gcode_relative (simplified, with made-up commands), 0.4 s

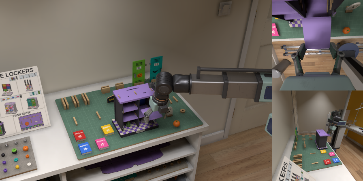R 426 585 140, 26 0 -97, 0 -100 0, 73. Base. Camera -616 1138 1095, 75 -33 -57, -39 -92 1

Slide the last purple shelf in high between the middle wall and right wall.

G91 G1 X17.4 Y-0.8 Z0.0 A0.0 B0.0 C0.0 S64.1
